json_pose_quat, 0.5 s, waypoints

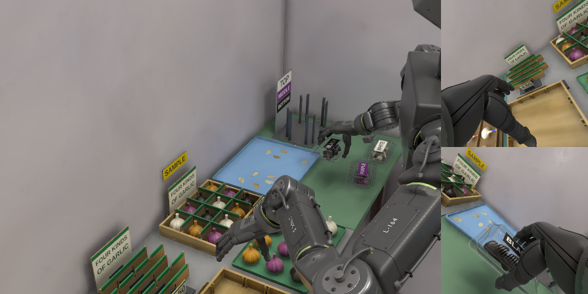R 275 -423 124, 28 -9 -96, 91 -30 29, 70, tips 12 -3 104, 18 79 105, 4 79 105, -10 79 102, -23 73 92. L 436 181 199, 0 0 -100, -100 0 0, 81, tips 13 10 103, 18 -89 104, 3 -90 105, -11 -90 102, -24 -88 86. Base. Camera 264 1099 1033, 20 -83 -52, -98 -22 -3
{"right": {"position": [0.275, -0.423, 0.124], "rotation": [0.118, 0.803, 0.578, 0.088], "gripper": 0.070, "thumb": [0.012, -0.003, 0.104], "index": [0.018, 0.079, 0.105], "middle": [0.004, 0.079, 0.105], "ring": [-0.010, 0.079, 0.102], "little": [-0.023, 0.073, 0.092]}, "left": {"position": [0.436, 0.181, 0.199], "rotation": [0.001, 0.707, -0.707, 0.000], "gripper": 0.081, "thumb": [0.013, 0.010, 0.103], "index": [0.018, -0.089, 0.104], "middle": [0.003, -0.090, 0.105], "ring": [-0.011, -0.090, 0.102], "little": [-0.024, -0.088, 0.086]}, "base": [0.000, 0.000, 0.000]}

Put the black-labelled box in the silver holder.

{"right": {"position": [0.310, -0.531, 0.156], "rotation": [0.119, 0.801, 0.580, 0.089], "gripper": 0.055, "thumb": [0.013, 0.008, 0.106], "index": [0.017, 0.071, 0.106], "middle": [0.003, 0.076, 0.105], "ring": [-0.010, 0.076, 0.102], "little": [-0.024, 0.075, 0.091]}, "left": {"position": [0.436, 0.181, 0.198]}}
